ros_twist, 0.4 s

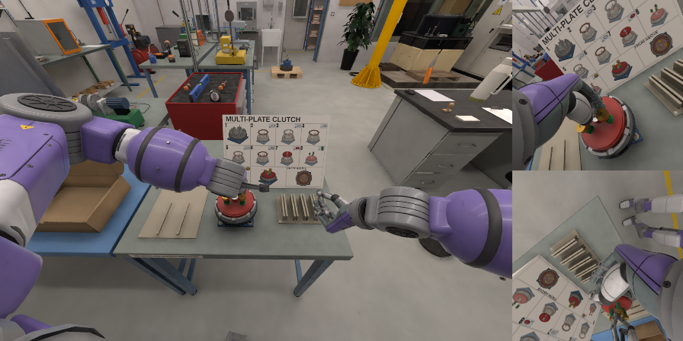R 411 -90 1020, 75 57 -33, -36 -6 -93, 14, tips 14 23 124, 24 50 125, 7 52 125, -10 43 56. L 408 152 984, 1 1 -100, -97 -25 -1, 0, tips 5 -53 116, 25 -58 125, 8 -57 125, -11 -43 56. Base. Head 14 45. Camera 83 21 1438, 69 17 -70, 24 -97 0

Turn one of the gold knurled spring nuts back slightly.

right_twist: {linear: {x: 0.000, y: 0.000, z: 0.000}, angular: {x: 0.00, y: 0.00, z: 0.00}}
right_gripper: {position: 0.014}
right_thumb: {thumb_x: 0.000, thumb_y: 0.000, thumb_z: 0.000}
right_index: {index_x: 0.000, index_y: 0.000, index_z: 0.000}
right_middle: {middle_x: 0.000, middle_y: 0.000, middle_z: 0.000}
right_ring: {ring_x: 0.000, ring_y: 0.000, ring_z: 0.000}
left_twist: {linear: {x: 0.001, y: 0.002, z: 0.001}, angular: {x: 0.00, y: 0.00, z: 0.00}}
left_gripper: {position: 0.041}
left_thumb: {thumb_x: 0.002, thumb_y: 0.111, thumb_z: 0.027}
left_index: {index_x: 0.008, index_y: -0.072, index_z: 0.012}
left_middle: {middle_x: 0.003, middle_y: -0.071, middle_z: 0.017}
left_ring: {ring_x: 0.001, ring_y: 0.007, ring_z: 0.023}
cmd_vel: {linear: {x: 0.000, y: 0.000}, angular: {z: 0.000}}
head: {pan: 0.00, tilt: 0.00}
